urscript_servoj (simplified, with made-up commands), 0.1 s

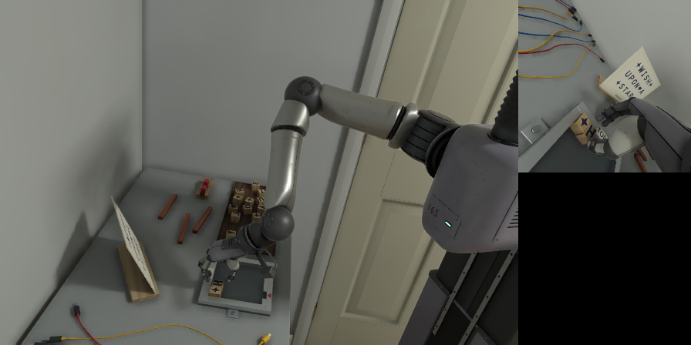R joints 101 36 41 110 38 64 -64, 497 -160 846, 1 -13 -99, 94 -33 5, 29, tips 13 19 104, 20 60 106, 6 61 106, -8 34 51. Torso joints 821. Base. Camera 681 500 1495, -30 -82 -48, -95 27 14
servoj([1.7700, 0.6309, 0.7084, 1.9152, 0.6716, 1.1099, -1.1176])
rq_move(163)
set_thumb([0.013, 0.019, 0.104])
set_index([0.020, 0.060, 0.106])
set_middle([0.006, 0.061, 0.106])
set_ring([-0.008, 0.034, 0.051])
set_torso([0.821])
set_base([0.000, 0.000, 0.0000])

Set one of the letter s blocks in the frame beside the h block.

servoj([1.8125, 0.7416, 0.6760, 2.0139, 0.5938, 1.0851, -1.1440])
rq_move(164)
set_thumb([0.013, 0.018, 0.105])
set_middle([0.006, 0.060, 0.106])
set_ring([-0.008, 0.033, 0.055])
set_torso([0.823])
set_base([0.000, 0.000, 0.0002])
